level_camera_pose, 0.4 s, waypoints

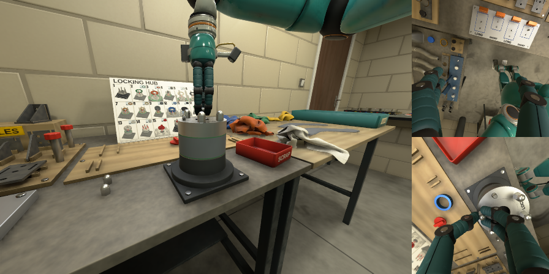R -8 19 338, 0 100 0, 7 0 -100, 0, tips 0 -10 145, 12 8 146, -12 8 146. L -460 -244 -172, 0 100 0, 77 0 64, 126, tips 0 75 145, 12 -74 147, -12 -74 147. Base. Head -40 15. Camera 1019, 0 26 97, 100 0 0
R498505335500600500507500400000t500500500i500500500m500500500 L385439207500600500577500564126t500500500i500500500m500500500 B500500500 E500500

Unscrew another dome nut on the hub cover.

R497505334500600500584500446000t500510496i500493498m500493497
